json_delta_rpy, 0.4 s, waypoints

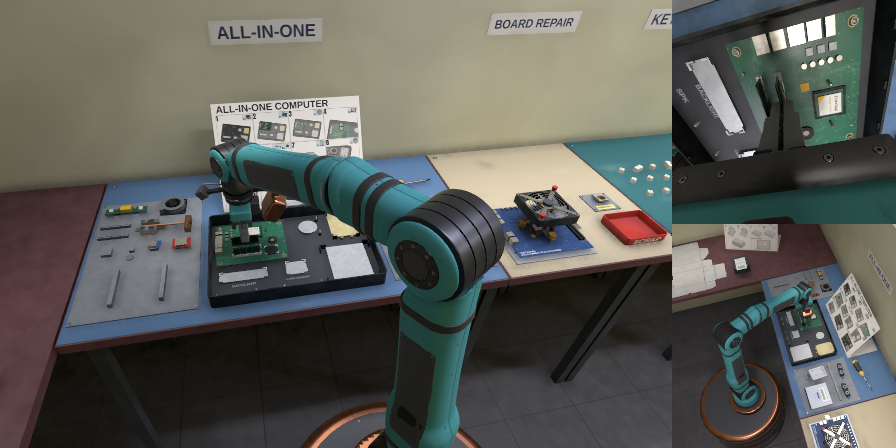R 517 361 53, 0 0 -100, 99 14 0, 2. Camera -293 213 786, 75 -8 -65, -7 -100 3

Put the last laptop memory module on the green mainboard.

{"arm": {"position": {"x": 0.5, "y": -0.9, "z": -7.7}, "rotation": {"roll": 0.1, "pitch": -0.1, "yaw": 0.0}, "grip": 0.00}}
